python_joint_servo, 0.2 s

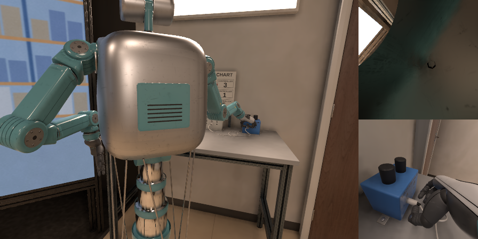R joints 21 30 52 62 -29 -59 93, 304 -802 899, 41 -36 -84, -67 -75 0, 12, tips 17 28 106, 18 66 107, 7 43 73. L joints -33 33 -20 140 17 -91 37, 94 195 844, -63 -8 -77, -78 6 63, 96, tips 15 12 123, 21 -106 124, 4 -106 125. Torso joints 393. Base. Camera -739 209 1228, 89 -40 -20, -40 -91 3
right.servo_j([0.370, 0.516, 0.911, 1.076, -0.514, -1.031, 1.632])
right.gripper.move(0.012)
right.move_thumb(0.017, 0.028, 0.106)
right.move_index(0.018, 0.066, 0.107)
right.move_middle(0.007, 0.043, 0.073)
left.servo_j([-0.582, 0.572, -0.351, 2.449, 0.300, -1.597, 0.647])
left.gripper.move(0.096)
left.move_thumb(0.015, 0.012, 0.123)
left.move_index(0.021, -0.106, 0.124)
left.move_middle(0.004, -0.106, 0.125)
torso.move(0.393)
base.move(0.000, 0.000, 0.000)

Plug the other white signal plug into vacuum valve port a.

right.servo_j([0.280, 0.463, 0.938, 1.310, -0.445, -1.162, 1.558])
right.gripper.move(0.011)
right.move_index(0.018, 0.066, 0.108)
right.move_middle(0.007, 0.043, 0.074)
left.servo_j([-0.582, 0.572, -0.351, 2.447, 0.299, -1.595, 0.647])
